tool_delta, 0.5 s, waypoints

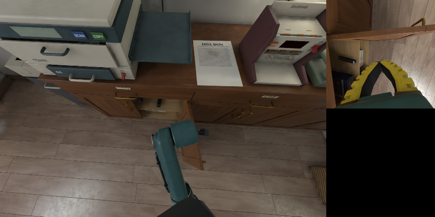R 86 548 80, 10 98 14, 29 10 -95, 0. Base. Camera 1191, 0 93 36, 100 0 0

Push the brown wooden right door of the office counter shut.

R595544515503462580501 B500500500
